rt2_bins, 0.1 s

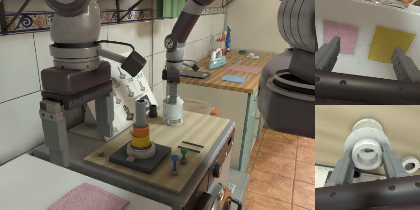R 519 -320 972, -1 0 -100, -38 92 0, 51. L 364 373 1131, 0 0 -100, 0 100 0, 94. Base. Camera 86 666 1339, 43 -83 -35, -89 -46 2

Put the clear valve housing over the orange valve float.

0 128 128 139 128 128 128 143 131 122 125 133 119 130 0 128 128 128
